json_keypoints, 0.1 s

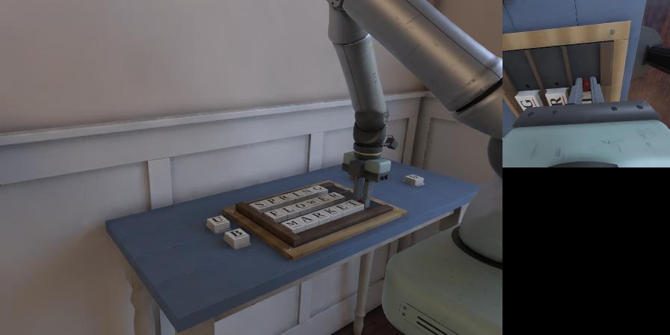R 408 -103 832, 0 0 -100, -100 -1 0, 14. Base. Camera -154 639 1212, 78 -55 -31, -57 -82 1
{"arm": {"points": [408.3, -103.7, 952.2, 425.3, -103.2, 832.2, 391.0, -103.5, 832.2]}, "base": [0.0, 0.0, 0.000]}

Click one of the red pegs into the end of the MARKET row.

{"arm": {"points": [408.7, -103.4, 946.2, 418.2, -103.2, 826.1, 398.2, -103.4, 826.2]}, "base": [-0.1, 0.1, 0.000]}
